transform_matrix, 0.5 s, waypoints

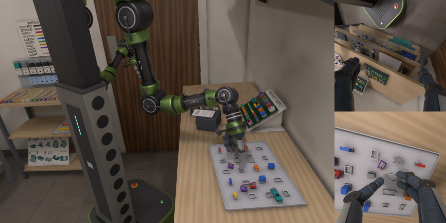R 141 -634 70, 4 6 -100, 52 85 7, 26, tips 0 -22 146, 12 21 147, -12 21 147. L 441 189 187, 0 -48 -88, 68 64 -36, 126, tips 0 75 145, 12 -74 147, -12 -74 147. Base. Camera -617 -991 679, 66 61 -44, 64 -76 -10
right matrix: -0.851 0.523 0.035 0.141 0.524 0.849 0.058 -0.634 0.000 0.068 -0.998 0.070; gripper: 0.026; thumb: 0.000 -0.022 0.146; index: 0.012 0.021 0.147; middle: -0.012 0.021 0.147
left matrix: -0.736 0.677 -0.004 0.441 0.595 0.644 -0.480 0.189 -0.323 -0.355 -0.877 0.187; gripper: 0.126; thumb: 0.000 0.075 0.145; index: 0.012 -0.074 0.147; middle: -0.012 -0.074 0.147
base: 0.000 0.000 0.000

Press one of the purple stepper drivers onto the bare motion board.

right matrix: -0.593 0.804 0.045 0.020 0.806 0.592 0.032 -0.733 -0.001 0.055 -0.998 0.060; gripper: 0.025
left matrix: -0.736 0.677 -0.005 0.441 0.596 0.644 -0.480 0.189 -0.322 -0.356 -0.877 0.187
